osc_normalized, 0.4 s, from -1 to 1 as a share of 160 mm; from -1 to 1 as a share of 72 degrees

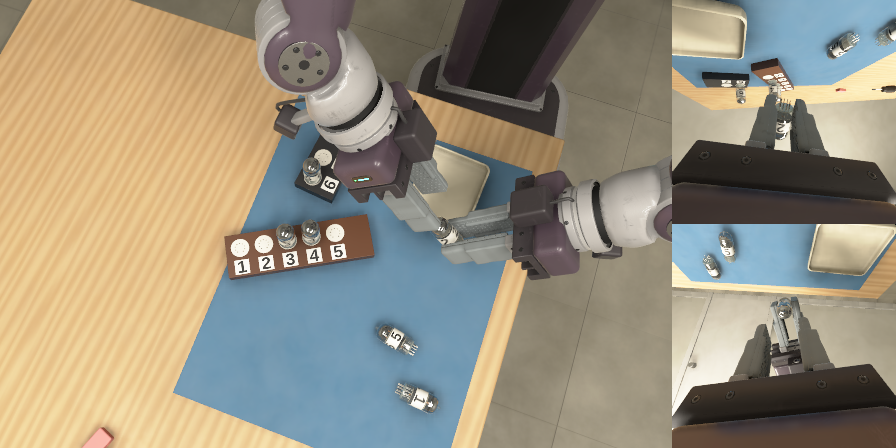R 484 -145 177, 18 58 -79, -98 1 -22, 35. L 496 -99 110, 20 -77 -61, 97 5 25, 21. Camera 691 -184 756, -27 -7 -96, -24 97 -1

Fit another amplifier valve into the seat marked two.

[0.005, 0.022, -0.028, 0.000, 0.000, 0.000, 0.26, -0.019, 0.000, 0.018, -0.038, -0.007, 0.000, 0.68]
